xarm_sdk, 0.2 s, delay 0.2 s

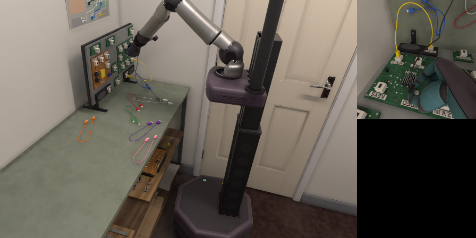R 670 -352 1133, 71 -71 -5, -2 5 -100, 5, tips 16 31 124, 16 58 126, 7 45 63, -10 43 56, -22 41 50. Base. Camera 144 1252 1667, 10 -84 -53, -99 -15 7
arm.set_servo_cartesian([670.1, -351.8, 1133.1, -93.0, 1.0, -135.1])
arm.set_gripper_position(48)
arm.move_thumb(16.3, 31.3, 123.7)
arm.move_index(15.8, 58.0, 125.6)
arm.move_middle(6.7, 45.5, 62.8)
arm.move_ring(-9.9, 42.7, 56.0)
arm.move_little(-21.9, 41.5, 50.5)
base.move(0.0, 0.0, 0.0)

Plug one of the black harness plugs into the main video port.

arm.set_servo_cartesian([676.7, -351.9, 1134.9, -92.9, 0.7, -134.6])
arm.set_gripper_position(0)
arm.move_thumb(16.3, 55.8, 114.2)
arm.move_index(20.9, 31.5, 113.1)
arm.move_ring(-10.1, 42.0, 56.6)
arm.move_little(-21.6, 41.5, 50.3)
base.move(0.2, -0.1, 0.0)
